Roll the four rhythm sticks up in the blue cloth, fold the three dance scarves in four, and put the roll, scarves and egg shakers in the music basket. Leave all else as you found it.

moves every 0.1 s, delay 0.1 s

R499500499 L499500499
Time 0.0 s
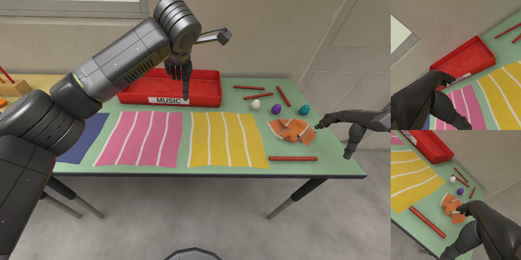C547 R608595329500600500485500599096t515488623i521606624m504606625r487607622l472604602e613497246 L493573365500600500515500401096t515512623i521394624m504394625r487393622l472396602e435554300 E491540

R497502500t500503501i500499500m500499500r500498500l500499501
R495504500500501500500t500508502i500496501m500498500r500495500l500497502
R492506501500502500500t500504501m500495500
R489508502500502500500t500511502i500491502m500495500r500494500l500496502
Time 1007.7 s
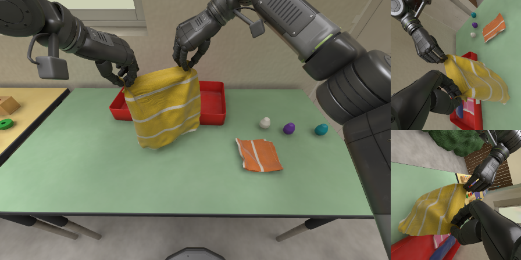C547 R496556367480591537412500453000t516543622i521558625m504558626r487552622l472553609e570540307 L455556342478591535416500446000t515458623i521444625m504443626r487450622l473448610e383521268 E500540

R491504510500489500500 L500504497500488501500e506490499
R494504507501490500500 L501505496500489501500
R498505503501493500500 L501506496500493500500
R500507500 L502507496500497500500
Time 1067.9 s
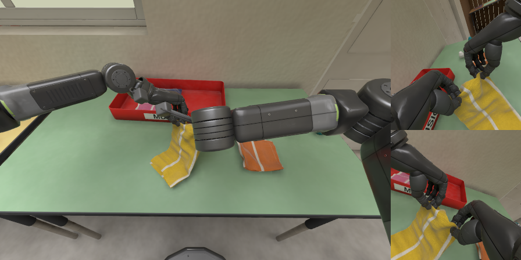C547 R505595332482597518532488594000t515542623i522557625m504557625r487551622l473553609e584550305 L487595346522597488417512446000t516459623i520444625m504445624r487448621l473447609e395549292 E500540

R494476490501497499500e494482500 L492477489501497499500e489485488
R494476491501497499500e494482499 L492476490501498499500
R494476493501497499500 L492476490501497500500
R495476495501496500500 L493476492501496500500
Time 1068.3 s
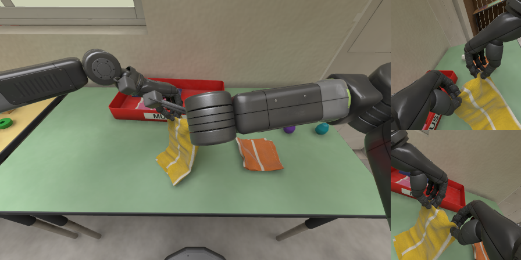C547 R502584328483597519527486595000t515542623i522557625m504557625r487551622l473553609e581541305 L484584342523597491420514442000t516459623i520444625m504445624r487448621l473447609e390542286 E500540

R496476497500495500500 L492476493500494500500
R496475500500493500500 L493475494500493500500
R496474502500491500500 L492474495500492500500
R497474502500491500500 L492474495500491500500
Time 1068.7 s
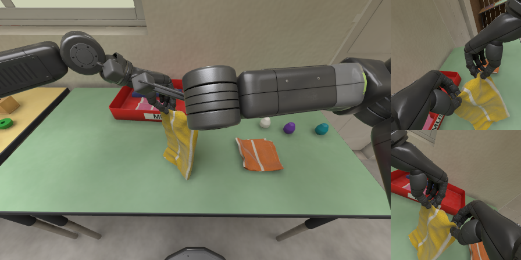C547 R500574328482597518519486597000t515542623i522557625m504557625r487551622l473553609e582537304 L481574339524597493425514435000t516459623i520444625m504445624r487448621l473447609e387537282 E500540

R497474503500491500500 L493474495500490500500
R498475503500490500500 L494475496500490500500
R499475504500490500500 L495476497500491500500e498485491
R500477505501490501500 L497477499500491500500e501484493
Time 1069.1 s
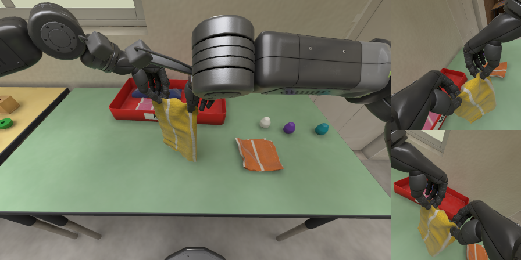C547 R498565329481597515508486599000t516542623i522557625m504557625r487551622l473553609e584535303 L478564338525597496433514427000t516458623i520444625m504445624r487448621l473447609e386533279 E500540

R501478507501491501500e509493494 L498478500500491500500e502484494
R501479509500491500500 L498479501500490501500
R501478511500490500500 L498479503500490501500
R501480512500490500500 L499480505500490500500
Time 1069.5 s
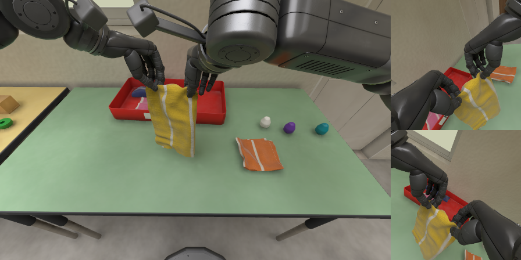C547 R498555332479597513495486599000t516542623i522557625m504557625r487551622l473553609e587532300 L477555338525597500444514419000t516458623i520444625m504445624r487448621l473447609e386527276 E500540

R502481515500490501500 L499481507500491500500
R501483515500491501500 L499483507501492500500
R501485514500492500500 L500485507500492500500
R501488512501494500500 L500488506500493500500
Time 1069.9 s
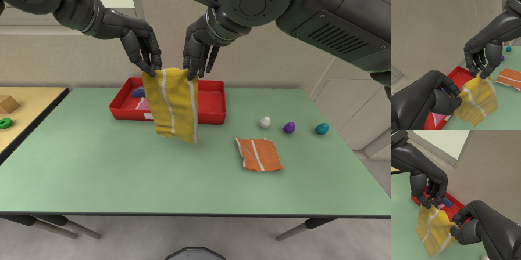C547 R498547338477597509481486597000t516542623i522557625m504557625r487551622l473553609e588532300 L476547341525597503455514412000t515458622i520444625m504445624r487448621l473447609e389522276 E500540

R501491509501495500500 L500491505500495501500
R501496505 L500496502
L500498500
hold
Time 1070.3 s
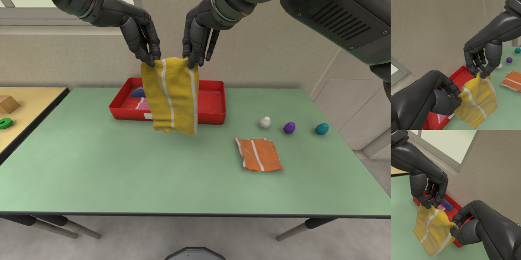C547 R498543342476597508474486596000t516542623i522557625m504557625r487551622l473553609e588532300 L476543343524597504461514409000t515458622i520444625m504445624r487448621l473447609e391520277 E500540

hold
hold
hold
hold
